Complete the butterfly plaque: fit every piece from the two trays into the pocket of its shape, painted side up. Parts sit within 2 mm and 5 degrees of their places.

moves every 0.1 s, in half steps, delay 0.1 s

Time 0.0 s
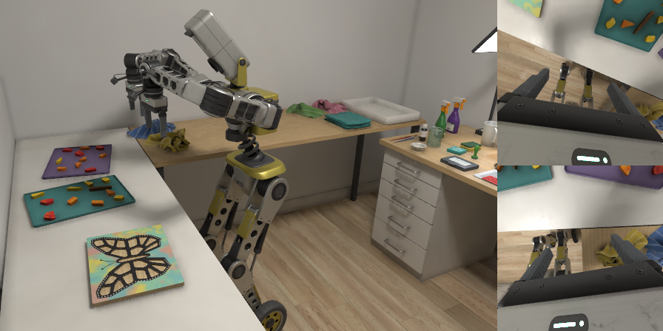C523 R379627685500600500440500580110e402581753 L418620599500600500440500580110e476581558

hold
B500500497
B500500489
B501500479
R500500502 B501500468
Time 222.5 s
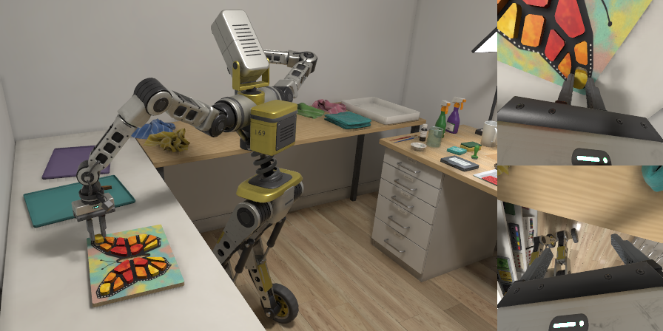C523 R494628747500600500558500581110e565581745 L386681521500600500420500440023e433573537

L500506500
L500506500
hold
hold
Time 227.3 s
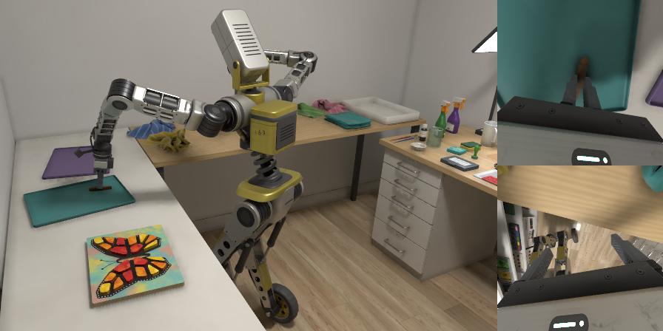C523 R494628747500600500558500581110e566580745 L354685617483599496474500597013e398582579

L502466498500500500496
L508462487
L516466470
L528470447498498500500e530472449
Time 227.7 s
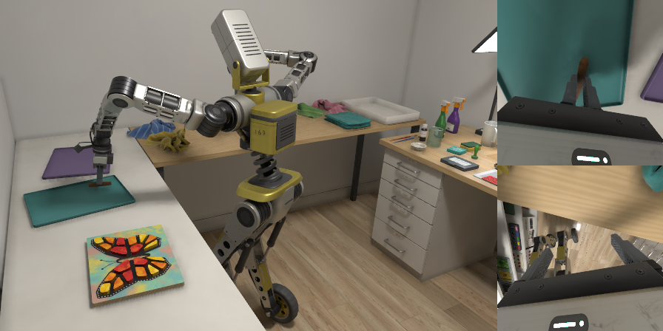C523 R494628747500600500558500581110e565580745 L355678615483599496474500597013e402578573

L541476424e540474430
L551484407500496500500e550484411
L556492400e559490408
L558498398e566488417
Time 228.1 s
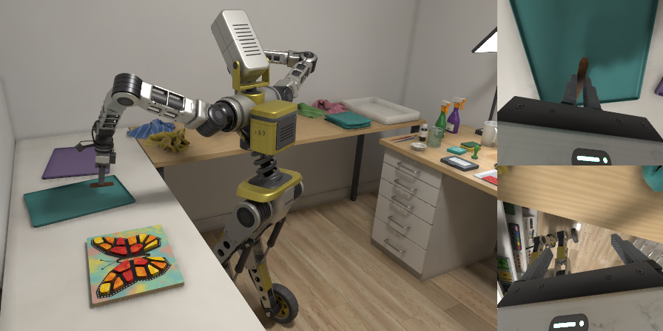C523 R494627747500600500558500581110e565580745 L364673598483598496472499596013e413574555

L558500396498496498500e567476439
L558502394e567462461
L557500392498496500500e565456475
L556500394498496500500e562458483
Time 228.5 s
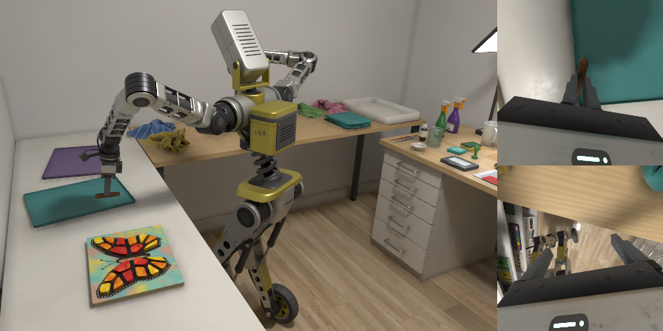C523 R494628747500600500558500581110e565580745 L377673575484599496471499596013e428567545

L558500394
L558500394498496500500
L556498394
L556500394500496500500
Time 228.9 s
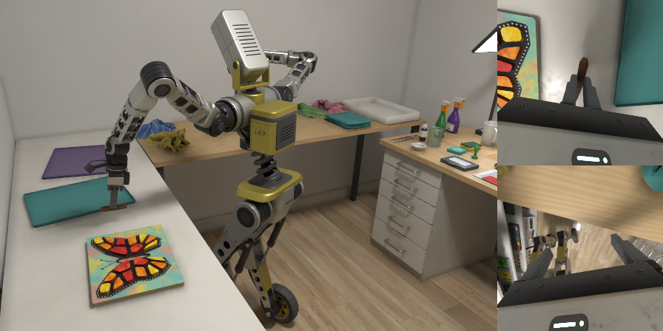C523 R494628747500600500558500581110e565580745 L390673553483598495468500595013e442561541

L556500394
L558502394498496498500
L558504396
L556508396498498500500
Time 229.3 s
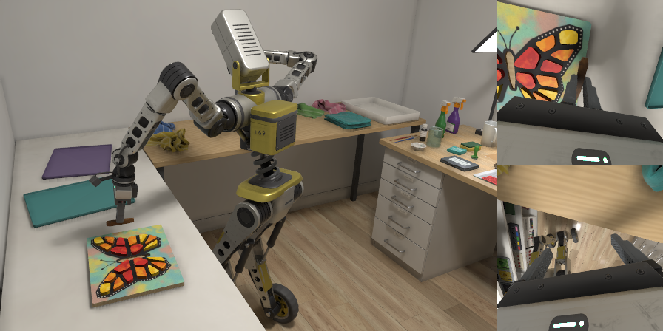C523 R494628747500600500558500581110e565580745 L403673530484599494466500594013e458563534

L556514398498498500500
L553518405
L543518418500498500500
L531514443
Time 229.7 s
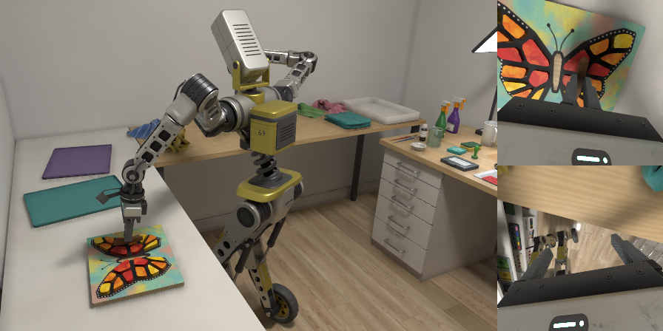C523 R494628747500600500558500581110e565580745 L414677509484598494464500593013e471571528

L520510466
L508504485498498498500
hold
L500500500
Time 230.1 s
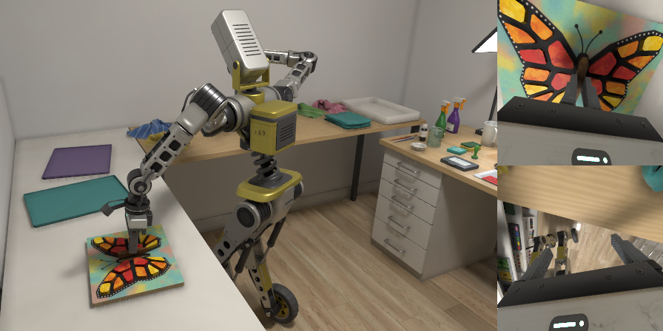C523 R494627747500600500558500581110e565580745 L418678502484599494463500593013e473573527

hold
hold
L500504500
L500508500500498500500
L498510500500496500500
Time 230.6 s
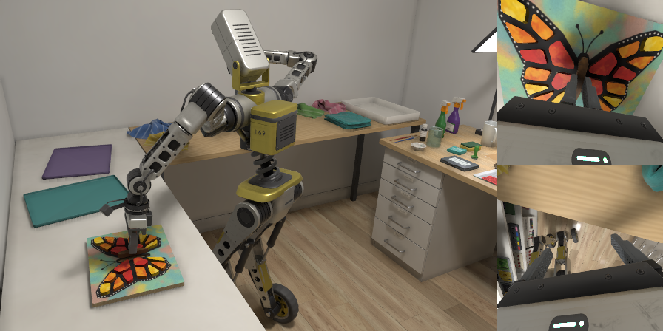C523 R494628747500600500558500581110e565580745 L418679502484599494463500593013e472574527

L500512500
L500510500
L500508500
hold
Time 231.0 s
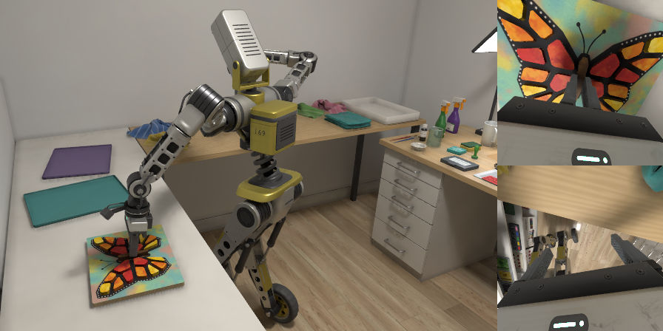C523 R494627747500600500558500581110e565580745 L418681502485599493462500592013e471575527

L500502500
L500502500
hold
hold
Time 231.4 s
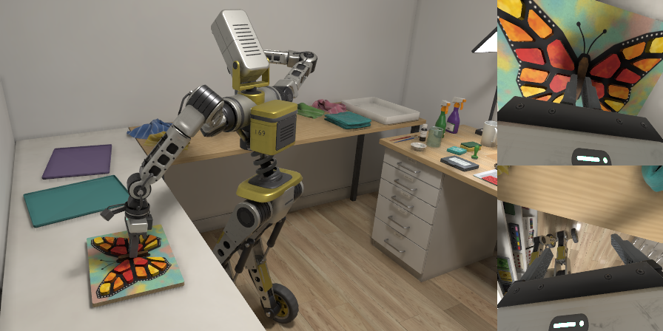C523 R494628747500600500558500581110e565580745 L418682502485599493462500592013e471575527

hold
L500500500500500500514
L500500500500500500503
L500488500500500500495
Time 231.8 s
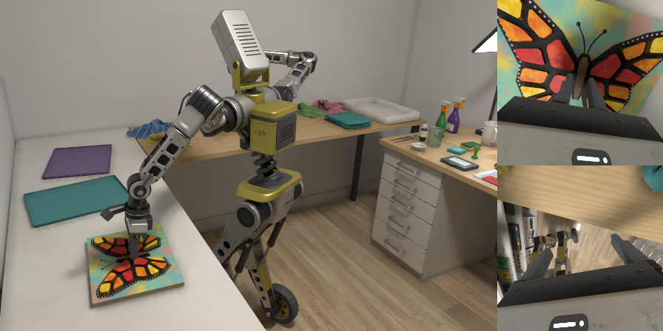C523 R494628747500600500558500581110e565580745 L418682502485599493462500592016e471575527

L500464500
L497450508500502500500
L492448519500504500495
L486452539500508498500
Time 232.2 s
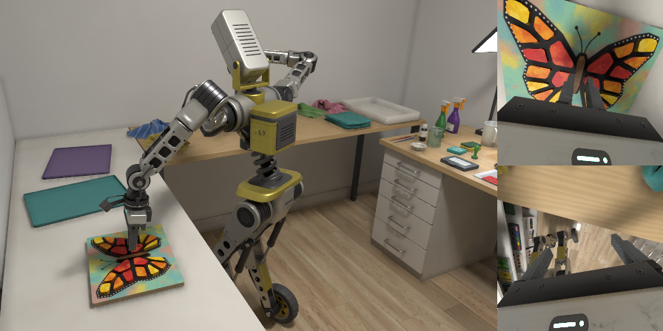C523 R494628747500600500558500581110e565580745 L417673504484599494463500593019e474570529

L477456562502514496500
L473460581503520494540e483462524
L471464595503522492540
L472470607503524492540
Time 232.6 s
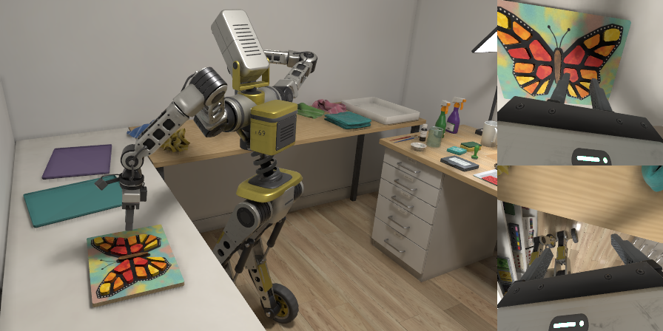C523 R494628747500600500558500581110e565580745 L412664521488599497476500597057e471562535

L475476612503524494540
L479482612501524492532
L483492617501524492500
L486500621503522492500e460508495
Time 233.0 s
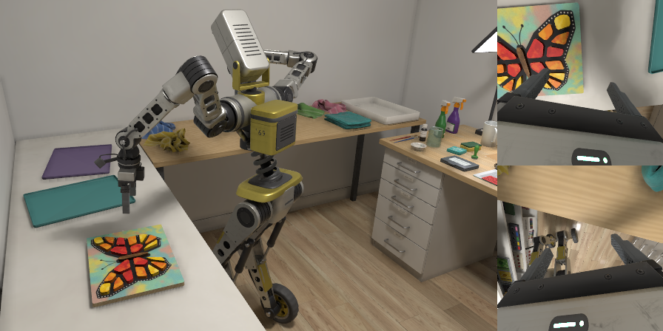C523 R494628747500600500558500581110e565580745 L406660546493600499494501600110e463556539

L490500624503522492500e462530478
L493498618501522494500e449528484
L496500608500520496500e438516499
L500502587500516496500e443512506
